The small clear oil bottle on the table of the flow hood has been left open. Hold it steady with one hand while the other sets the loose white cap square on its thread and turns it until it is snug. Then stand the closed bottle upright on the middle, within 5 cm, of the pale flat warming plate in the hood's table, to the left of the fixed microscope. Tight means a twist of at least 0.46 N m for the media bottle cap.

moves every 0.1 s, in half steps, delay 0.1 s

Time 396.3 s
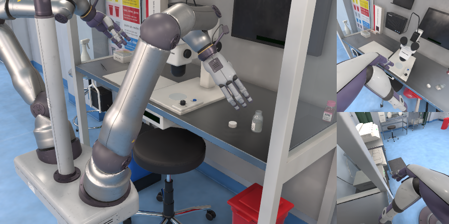C525 R562605518556576533521526406105t516488636i528615637m505616638r482616634 L460583586568570479494477403106t517512636i528385637m506384638r482384634

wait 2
Rr501490502
Rr504459498
Rr506431479
Rr505433459
Rr503460465
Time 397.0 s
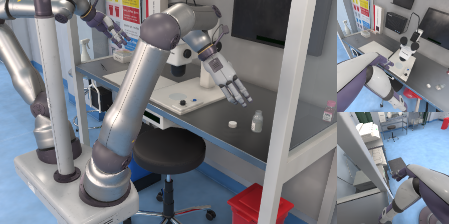C525 R562605518556576533521526406105t516488636i528615637m506616638r486573632 L460583586568570479494477403106t517512636i528385637m506384638r482384634

Rr501484475
Rr500495488
Rr500497492 Li500501500r500501500
R500502502498496498500t500506501i499494501m500494500 Lt500494501i499506501m500506500r501506500
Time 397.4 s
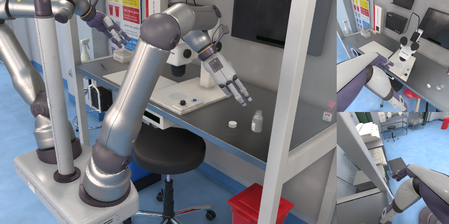C525 R562605518556576533521526406105t516488636i528615637m505616638r489532592 L460583586568570479494477403106t517512636i528385637m505384638r482384634

R500502506496490496500t500511501i499489501m500488500 Lt500489501i499511501m500512500r501512500
R501504512494482492500t500512501i499488500m500488500 Lt500488501i499513500m500512500r501512500
R503508516493474488500t500512500i499490499m500488500 Lt500488500i499511500m500512500r501512500
R503510518491470485500t500512500i499490500m500488500 Lt500489500i499510500m500512500r501512500
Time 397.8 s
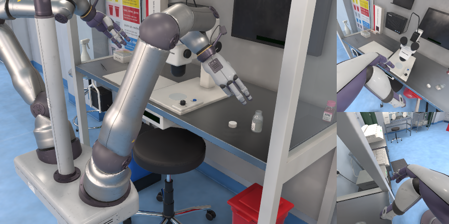C525 R562606519556575535529522407090t517498637i527604638m506605638r489531588 L460583586568570479494477403090t517502637i527396638m506395638r483395634

R503510520491468485500t500511500i499488500m500488500 Lt500489500i499511500m500512500r501512500
R503510520491466487500t500511500i499488500m500489500 Lt500497500i500502500m500501500r500505500
R503508520491466487500t500507500i500497500m500497500r500500498 Lt500487499i499507499m500503499r500504500
R503508522491466485500t500499500i500499500m500498500r500501500 L504502500500502500500t500498500i500503500m500503500
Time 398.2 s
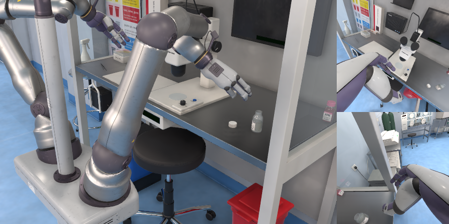C525 R563608524554572543552512416062t517512637i526590638m505591638r489531588 L460583586568570479494477403066t517490637i526408638m506407638r485408634

R505510522489468485500t500502500i500498500m500498500r500500501 L512506499498504502500t500499500i500502500m500502500
R505512522489468487500t500508499i500494499m500494499r500499499 L524512497496508502500i500499500m500502500
R505512524491466487500t500502500i500498500m500498500r500499500 L534518498496512502500t500501500i500499500m500501500
R505510524491466487500t500505500i500497500m500497500r500500499 L542522496496516502500i500501500
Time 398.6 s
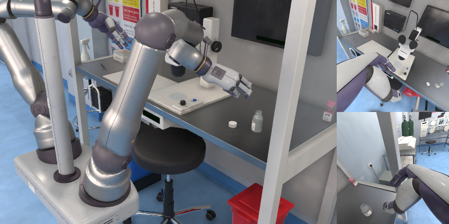C525 R564610529550570551572498431054t517516637i526587638m506587638r489531588 L463584585567570476491475404061t517487637i526410638m506409638r485410634

R505510524491466487500t500498500i500501500m500501500r500501501 L550526495494518502500i500501500
R505510526491466489500t500498500i500501500 L552528495494518500500
R507510526489466489500r500500501 L556530495492520498500
R507510526489466489500 L556530495492520496500
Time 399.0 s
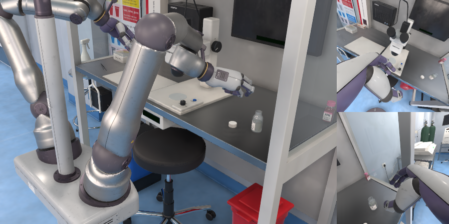C525 R565612535542571557587487453052t517518637i526586638m506586638r489531588 L473590583562570464479471407060t517487637i526411638m506410638r485410634

R506512528489466489500 L558530495494518496500
R506512528491466489500 L556530493494516494500
R506512530491466489500 L556532493494516492500
R506512530489466489500 L556532493494516492500
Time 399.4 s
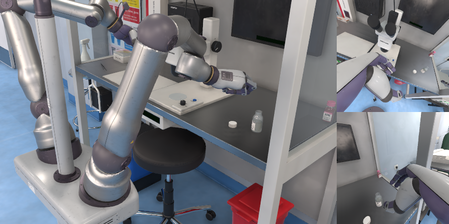C525 R566615542533573560595476478053t517516637i526587638m506587638r489531588 L485596581558566452465467412060t517487637i526411638m505410638r485410634

R506512530488466491500 L556530495497514490500
R506512530488466491500 L556530493497512490500
R506512530489466489500 L554532493497510490500
R506512530489468489500 L554532493499510488500
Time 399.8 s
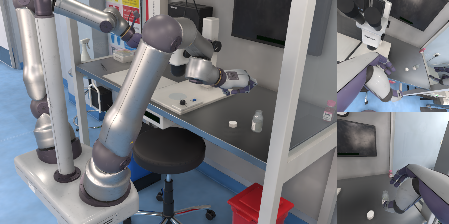C525 R567618549522577560595468506053t517516637i526587638m505587638r489531588 L498603579556560443453467418060t517487637i526411638m506410638r485410634

R508514530488468491500 L556532493499508488500
R508516530486466491500 L554530493501506488500
R506516528486466491500 L554532493503506488500
R504516530488466491500 L554532493503504488500
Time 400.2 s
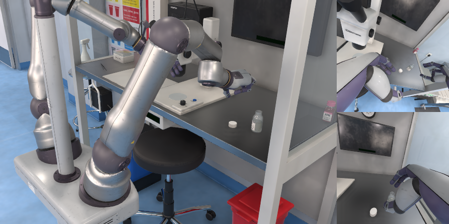C525 R569621556513581557587464533053t517516637i526587638m506587638r489531588 L510610577557554439445471422060t517487637i526411638m505410638r485410634

R506518530488466491500 L554532493503502488500
R506520530487466489500 L554530493503500488500
R506518528487468489500 L553528491505498488500
R507520526486468491500 L544526492507498490500
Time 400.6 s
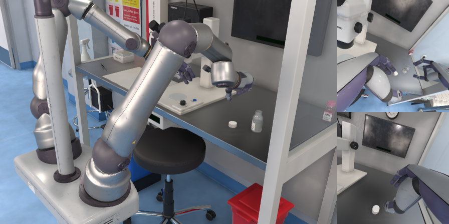C525 R569625561505586551575463555053t517516637i526587638m505587638r489531588 L521616575560551438441476423060t517487637i526411638m506410638r485410634

R505522526486468491500 L538522496506498494500
R503524526486468491500 L528516498504498496500
R503524524486466491500 L520512495502498496500
R505528522484466493500 L512506497
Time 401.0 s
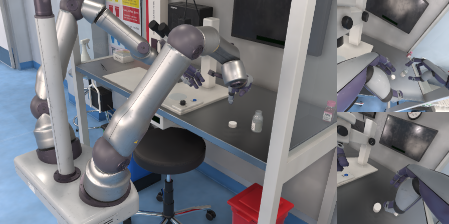C525 R570631567500591540554466577053t517516637i526587638m505587638r489531588 L531621574564550441440483421060t517487637i526411638m505410638r485410634

R505530518484468493500 L504502498
R503532518484468491500
R501532516484468491500
R501534516484468493500
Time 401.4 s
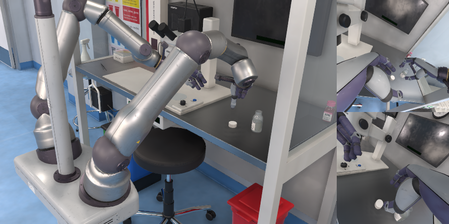C525 R571638571497596528530474592053t517516637i526587638m505587638r489531588 L532622573565549442441484421060t517487637i526411638m506410638r485410634

R501534514484468493500
R501534514484466493500
R501534514484466493500
R501536516482468493500
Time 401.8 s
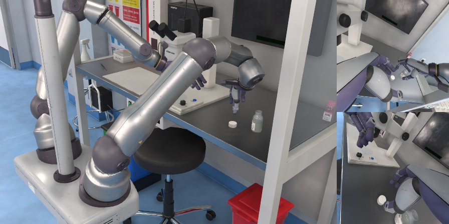C525 R571645574497599515505485599053t517516637i526587638m506587638r489531588 L532622574565549442441484421060t517487637i526411638m506410638r485410634

R501534514482470493500
R499528512486476495500
R500520508492484498500
R502512504496492498500
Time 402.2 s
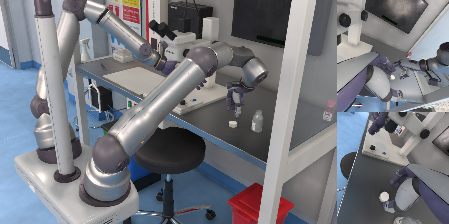C525 R572652576499600502482498598053t517516637i526587638m505587638r489531588 L532622574565549442441484421060t517487637i526411638m505410638r485410634

hold
hold
R500502502500500500500
R500514504
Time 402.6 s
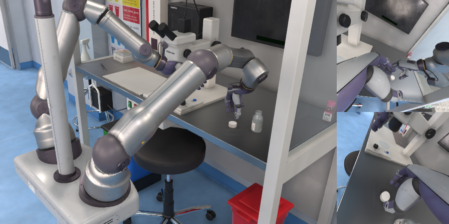C525 R572654577500600500479500598053t517516637i526587638m505587638r489531588 L532622574565549442441484421060t517487637i526411638m505410638r485410634

R502526506
R504536506
R504538506
R502536504
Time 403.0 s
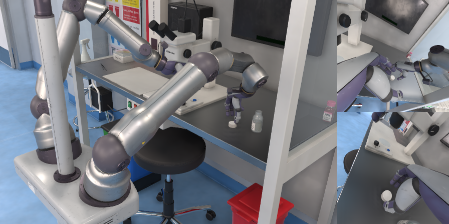C525 R572660578500600500479500598053t517516637i526587638m505587638r489531588 L532622574565549442441484421060t517487637i526411638m506410638r485410634

R500530502
R500522500
R500520500
R500512500
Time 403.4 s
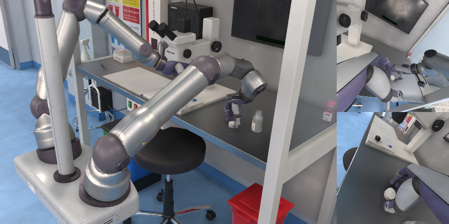C525 R572666578500600500479500598053t517516637i526587638m505586637r489531588 L532622574565549442441484421060t517487637i526411638m505410638r485410634

hold
Rm500501501
hold
Rt500503500i500497500m500498501
R500504498t500509500i499492500m500493500
R500500498t500512500i499488500m500489500
Rt500512500i499488500m500488500
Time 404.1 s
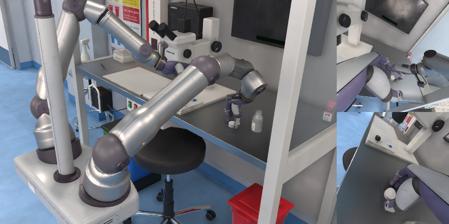C525 R573666578500600500479500598045t517520637i525581638m505582638r489531588 L532622574565549442441484421060t517487637i526411638m506410638r485410634

R500500500t500511500i499488500m500488500
Rt500510500i500495500m500490500
Rt500498500i500501500m500495500
Rt500507498i500495499m500499499r500500499
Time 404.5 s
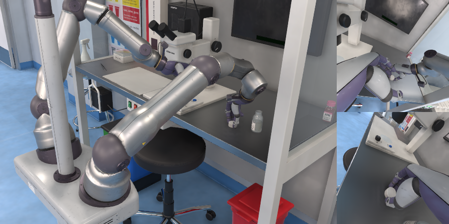C525 R573666578500600500479500598026t517528638i524572639m505570638r489531588 L532622573565549442441484421060t517487637i526411638m505410638r485410634

Rt501518495i499489497m500494497r500499496
Rt502528491i499485495m500490494r500498495
R500498500m500489495r500499495
R500482500t502527491i499485495m500488495r500499495
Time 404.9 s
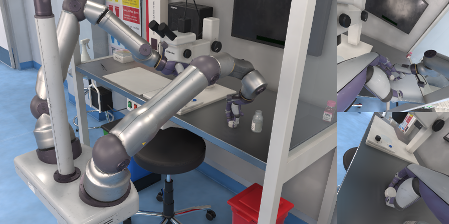C525 R572666578500600500479500598024t517529637i524571638m506570637r489529584 L532622574565549442441484421060t517487637i526411638m505410638r485410634

R502464500i499484495r500499495
R502442500t502527491m500487495r500499495
R500424500t502528491r500499495
R496414494i499483495m500487494r500499495
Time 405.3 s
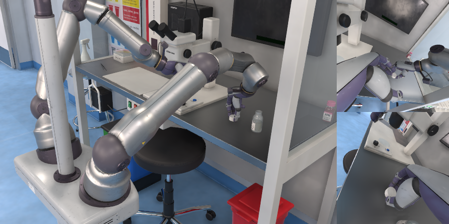C525 R573656578500600500479500598024t517530637i524571638m506569638r489528578 L532622573565549442441484421060t517487637i526411638m505410638r485410634

R497414484500498500500t502529490r500499495 L502502500
R495414474m500486494r500500495 L514508499502498496500
R494414466498498502500 L532518496506496494500
R492414460498498502500 L551528491510492493500
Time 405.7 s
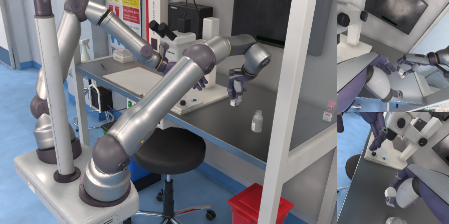C525 R572637574500600500478500597024t517530637i524571638m505569637r489528572 L535624573566549443441486420060t517487637i526411638m506410638r485410634

R492416458500496500500 L565538487514490493500
R492422460 L573544486516486493500
R492430464 L577548486516482493500
R493450474498498502500 L575546488516480493500
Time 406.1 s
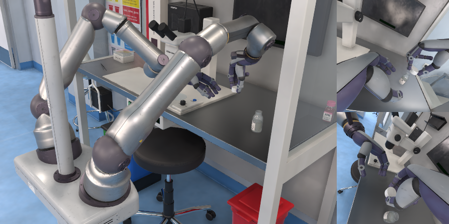C525 R570619565501600501476500597024t517530637i524571638m505569638r489528571 L549632571573551454448498415060t517487637i526411638m505410638r485410634

R497466482 L575546488516478495500
R498484492 L575546488516476497500
L573546488514474499500
R500500500 L569544490510472499500
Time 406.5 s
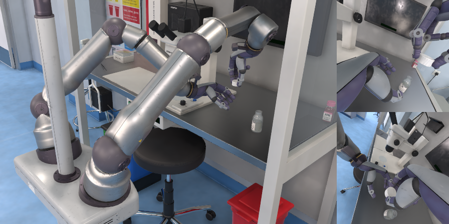C525 R569613562500600500475500597024t517530637i524571638m505569638r489528571 L566642569581553474463511408060t517487637i526411638m506410638r485410634

L565540489508474498500
L549530491506480498500
L530520496502486500500
L514510499500492500500
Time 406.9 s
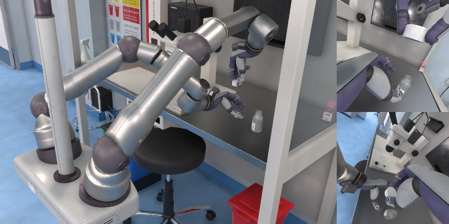C525 R569613561500600500475500597024t517530637i524571638m505569638r489528571 L578650568584553491480516403060t517487637i526411638m505410638r485410634

hold
hold
L514508499
L528518498
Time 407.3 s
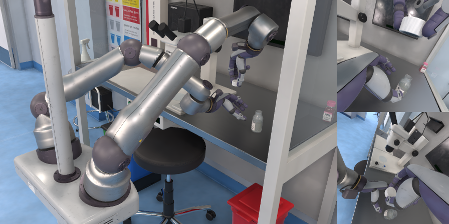C525 R569613562500600500475500597024t517530637i524571638m505569638r489528571 L579651568584553493482516403060t517487637i526411638m505410638r485410634

L536528496
L538528498
L538526498
L534522498
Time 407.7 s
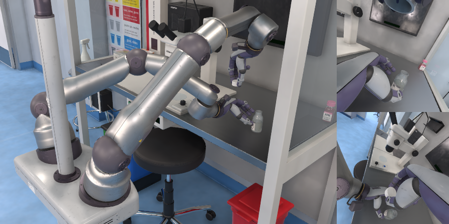C525 R569613562500600500475500597024t517530637i524571638m506569638r489528571 L588657567584553493482516403060t517487637i526411638m505410638r485410634

L528518498
L522514499
L512508499
hold
